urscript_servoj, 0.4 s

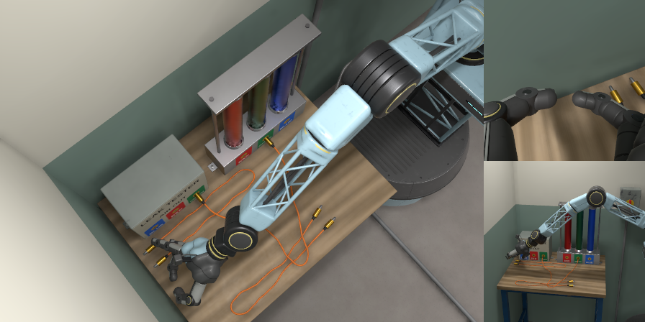R joints 3 59 3 75 53 -7 60, 1086 -30 111, 77 -8 -64, -32 -90 -28, 19, tips 0 -22 158, 30 125 157, 0 21 160, -30 125 157. Torso joints 473. Base. Camera 993 134 1448, -19 -22 -96, -76 65 0
servoj([0.0439, 1.0274, 0.0577, 1.3070, 0.9213, -0.1260, 1.0396])
rq_move(223)
set_thumb([0.000, -0.022, 0.158])
set_index([0.030, 0.125, 0.157])
set_middle([0.000, 0.021, 0.160])
set_ring([-0.030, 0.125, 0.157])
set_torso([0.473])
set_base([0.000, 0.000, 0.0000])

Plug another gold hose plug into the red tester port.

servoj([0.1316, 1.1072, 0.1545, 1.1883, 0.8061, -0.0356, 0.9824])
set_base([0.000, 0.000, -0.0002])
